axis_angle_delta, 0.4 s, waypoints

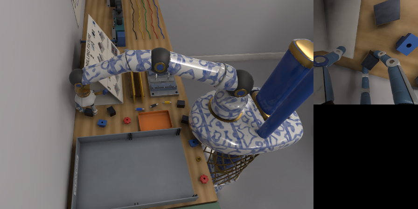R 695 -140 32, 2 -14 -99, 32 94 -13, 64, tips 0 -61 147, 28 15 153, -24 12 153. Base. Camera 534 523 910, -16 -59 -79, -98 17 7

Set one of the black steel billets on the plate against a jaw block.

position: -5.7 4.3 6.5; rotation: -0.31 0.53 0.79 11.5; gripper: 4.9; thumb: 0.0 0.0 0.0; index: -0.9 -0.2 -0.2; middle: 0.9 -0.2 -0.2
base: 0.0 0.0 0.0
